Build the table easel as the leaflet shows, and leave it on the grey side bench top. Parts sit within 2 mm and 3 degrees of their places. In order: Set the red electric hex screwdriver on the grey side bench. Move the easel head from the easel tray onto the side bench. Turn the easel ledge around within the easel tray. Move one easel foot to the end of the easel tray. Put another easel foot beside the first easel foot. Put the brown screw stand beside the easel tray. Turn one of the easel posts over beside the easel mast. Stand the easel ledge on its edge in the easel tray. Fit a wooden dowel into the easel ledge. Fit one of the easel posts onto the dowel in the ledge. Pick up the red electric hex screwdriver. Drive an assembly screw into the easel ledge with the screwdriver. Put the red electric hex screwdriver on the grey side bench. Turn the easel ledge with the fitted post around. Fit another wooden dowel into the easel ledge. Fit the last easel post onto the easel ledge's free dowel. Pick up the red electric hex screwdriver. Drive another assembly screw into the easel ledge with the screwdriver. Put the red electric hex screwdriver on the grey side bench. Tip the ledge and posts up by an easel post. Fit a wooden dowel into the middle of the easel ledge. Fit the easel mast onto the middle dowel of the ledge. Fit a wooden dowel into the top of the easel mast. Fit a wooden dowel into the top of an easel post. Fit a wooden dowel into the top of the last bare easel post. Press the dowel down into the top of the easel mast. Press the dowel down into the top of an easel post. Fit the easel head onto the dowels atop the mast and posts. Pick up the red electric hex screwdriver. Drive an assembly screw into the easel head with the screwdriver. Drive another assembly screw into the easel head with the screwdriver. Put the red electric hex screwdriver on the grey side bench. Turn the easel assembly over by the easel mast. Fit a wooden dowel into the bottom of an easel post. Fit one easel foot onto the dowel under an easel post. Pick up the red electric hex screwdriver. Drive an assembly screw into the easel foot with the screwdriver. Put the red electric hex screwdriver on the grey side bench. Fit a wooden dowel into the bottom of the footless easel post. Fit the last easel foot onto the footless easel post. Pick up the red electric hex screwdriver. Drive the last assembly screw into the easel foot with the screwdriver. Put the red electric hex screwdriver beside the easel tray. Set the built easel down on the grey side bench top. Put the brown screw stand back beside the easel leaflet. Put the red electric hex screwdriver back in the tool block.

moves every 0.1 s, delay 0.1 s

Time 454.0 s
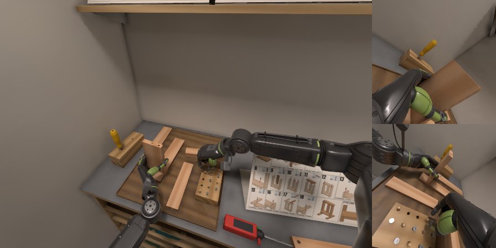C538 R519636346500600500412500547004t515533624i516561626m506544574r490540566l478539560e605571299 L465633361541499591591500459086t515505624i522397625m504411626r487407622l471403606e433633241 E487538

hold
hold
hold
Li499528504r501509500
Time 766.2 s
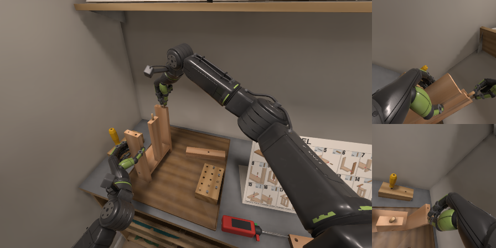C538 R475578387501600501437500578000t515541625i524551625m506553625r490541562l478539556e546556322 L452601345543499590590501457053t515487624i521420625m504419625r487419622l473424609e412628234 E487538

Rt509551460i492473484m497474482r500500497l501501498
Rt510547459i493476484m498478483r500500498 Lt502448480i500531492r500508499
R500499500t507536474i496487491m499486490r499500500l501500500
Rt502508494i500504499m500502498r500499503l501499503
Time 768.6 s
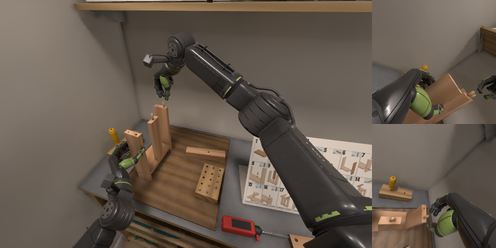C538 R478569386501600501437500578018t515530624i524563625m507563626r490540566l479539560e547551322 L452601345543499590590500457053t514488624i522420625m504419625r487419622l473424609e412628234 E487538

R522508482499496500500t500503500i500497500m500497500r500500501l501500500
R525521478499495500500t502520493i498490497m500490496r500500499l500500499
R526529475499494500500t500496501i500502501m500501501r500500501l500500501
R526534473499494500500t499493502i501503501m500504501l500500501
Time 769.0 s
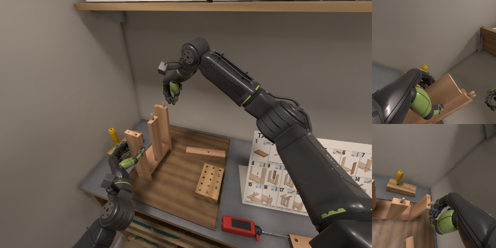C538 R488578377501600501431500573000t516544621i523556624m506555623r490540565l479539559e563561321 L452601345543499590590500457053t514488624i522420625m504419625r487419622l473424609e412628234 E487538

R526534472499494500500l501500500e540525489
R527535472499493500500m500502501e541524485
R527534473500493500500e539521483
R527535472499493500500
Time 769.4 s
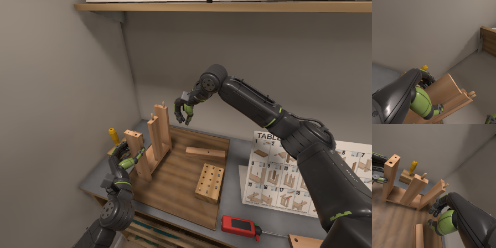C538 R500593365500600501425500566011t515534624i524560625m506560625r490540566l479539560e581571314 L452601345543499590590500457053t514488624i522420625m504419625r487419622l473424609e412628234 E487538

R527534472499493500500
R527534473500493500500
R527535473499493500500
R527535472499494500500
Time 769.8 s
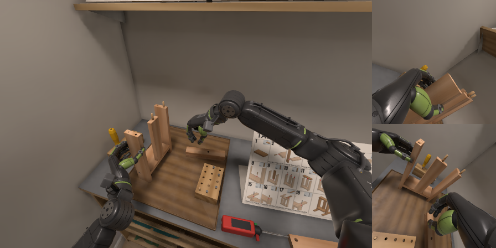C538 R512609353500600500418500558011t515534624i524560625m506560625r490540566l479539560e596579304 L452601345543499590590500457053t514488624i522420625m504419625r487419622l473424609e412628234 E487538

R527534472499494500500
R526534473500493500500
R525532474500493500500
R522528477499495500500
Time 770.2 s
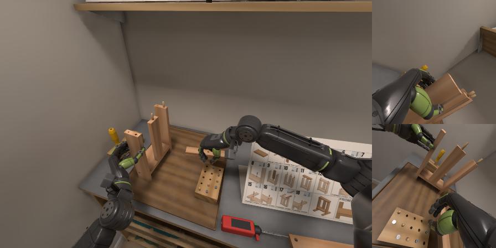C538 R523624342500600500413500549011t515534624i524560625m506560625r490540566l479539560e609580291 L452601345543499590590501457053t514488624i522420625m504419625r487419622l473424609e411628235 E487538

R518523481499496500500
R513517485500496500500
R509512489
R505508493500499500500
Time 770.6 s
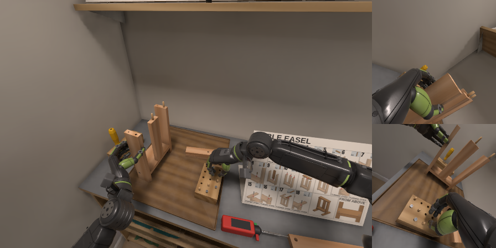C538 R530633336499600500411500545011t515534624i524560625m506560625r490540566l479539560e614579284 L452601345543499590590501457053t514488624i522420625m504419625r487419622l473424609e411628235 E487538

R503504496500499500500
hold
hold
hold
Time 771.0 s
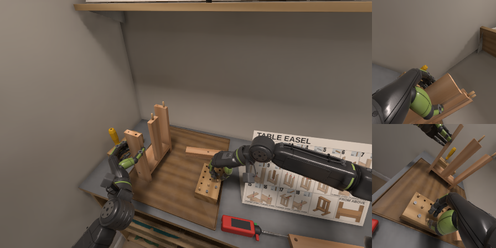C538 R531634335499600500410500544011t515534624i524560625m506560625r490540566l479539560e615579283 L452601345543499590590501457053t514488624i522420625m504419625r487419622l473424609e411628235 E487538

hold
Lt503447480r501508499
hold
hold
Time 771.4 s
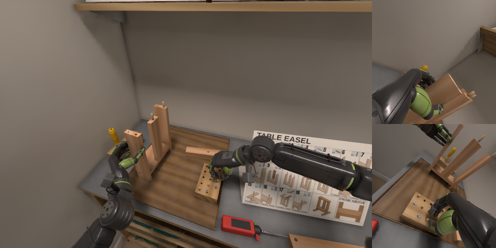C538 R531634335499600500410500544011t515534624i524560625m506560625r490540566l479539560e615579283 L452601345543499590590501457053t514488624i522420625m504419625r488419622l473424609e411628235 E487538

hold
hold
R498499499
hold
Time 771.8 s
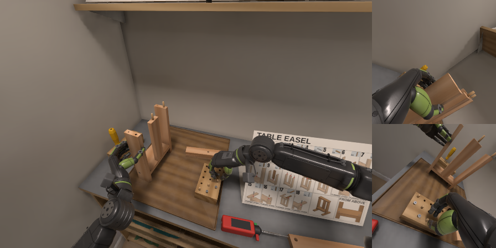C538 R530634335499600500410499544011t515534624i524560625m506560625r490540566l479539560e615579283 L452601345543499590590501457053t514488624i522420625m504419625r488419622l473424609e411628235 E487538

hold
hold
R501505499
R502512500
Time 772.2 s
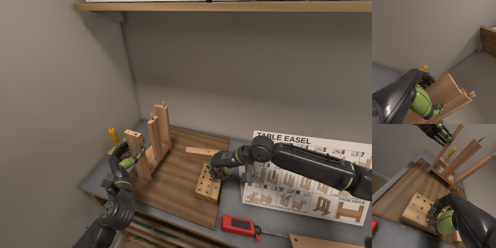C538 R530635335499600500410500544011t515534624i524560625m506560625r490540566l479539560e615579283 L452601345543499590590501457053t514488624i522420625m504419625r488419622l473424609e412628235 E487538

R501514500
R500511499
R499507499
R499504499
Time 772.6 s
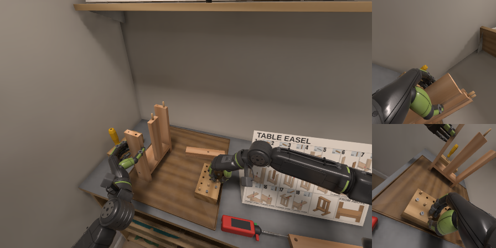C538 R531640335499600500410499544011t515534624i524560625m506560625r490540566l479539560e614581283 L452601345543499590590501457053t514488624i522420625m504419625r488419622l473424609e411628235 E487538

R499502499
hold
hold
Rt500505500i500496500m500495500
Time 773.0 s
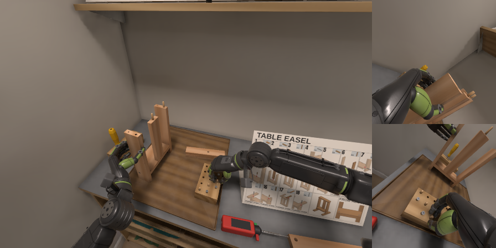C538 R531641335499600500410499544011t515534624i524560625m506560625r490540566l479539560e614582283 L452601345543499590590501457053t514488624i522420625m504419625r488419622l473424609e411628235 E487538

hold
Rt500505500i500495500m500495500
Rt500504500i500495500m500495500
Rt500504500i500495500m500495500 Lt504447480
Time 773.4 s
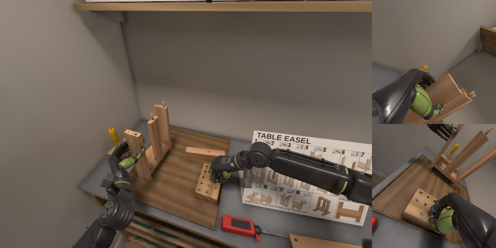C538 R531641335499600500410499544001t515539625i524555626m506554626r490540566l479539560e614582283 L452601345543499590590501457053t514488624i522420625m504419625r488419622l473424609e411628235 E487538

Rt500501499i499499499m500499499
Rt501503499i499499499m500499499r500500498l500500499
Rt501505499i499498499m500498499r500500497l500500498
Ri499496499l500500498
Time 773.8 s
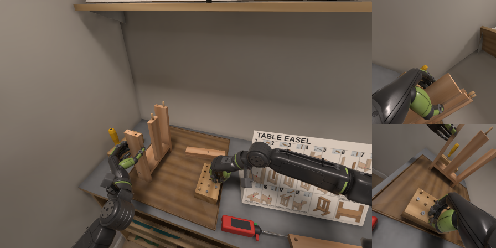C538 R531641335499600500410499544000t515540624i524555625m506552625r490540565l479539558e614582283 L452601345543499590590501457053t515488624i522420625m504419625r488419622l473424609e411628235 E487538

Rr500500498l500500498
hold
Rr499501498l500501499
hold
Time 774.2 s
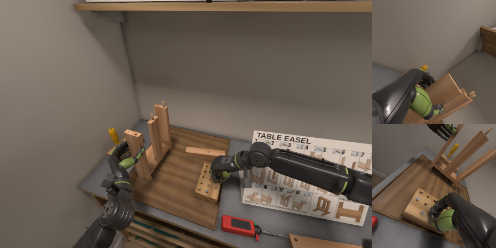C538 R531641335499600500410499544000t515540625i524554625m506552625r490540562l479539556e614582283 L452601345543499590590501457053t515488624i522420625m504419625r488419622l473424609e411628235 E487538

R499498499
R499493499
R499487499
R499485499
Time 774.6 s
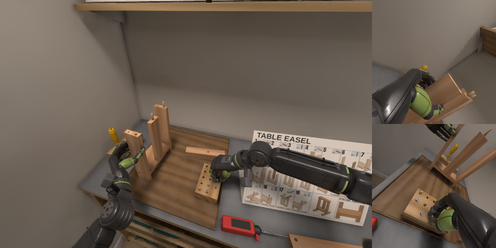C538 R531638335499600500410499544000t515540625i524554625m506552625r490541562l479540556e615581283 L452601345543499590590501457053t515488624i522420625m504419625r488419622l473424609e411628235 E487538

R498484499
R495482500
R491480500
R481478501500501500500
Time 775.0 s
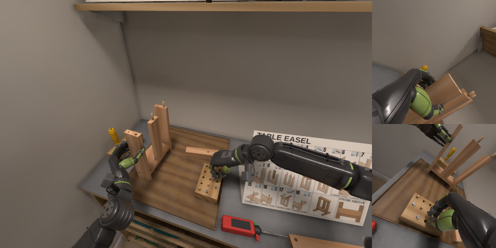C538 R529631336499600500410499544000t515540625i524554625m506552625r490541562l479540556e614579284 L452601345543499590590501457053t515488624i522420625m504419625r488419622l473424609e411628235 E487538

R471476502500502499500
R463472503500502499500e476504528
R459468503500503500500
R456467503500503500500
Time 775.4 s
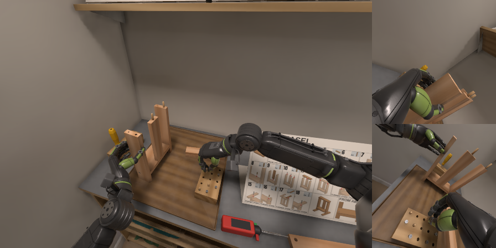C538 R514620337500600500412500547000t515540625i524554625m506552625r490541562l479540556e604581295 L452601345543499590590501457053t515488624i522420625m504419625r488419622l473424609e412628234 E487538

R456467503500503500500
R456466503501503500500
R456466503501503500500
R457467503501503500500
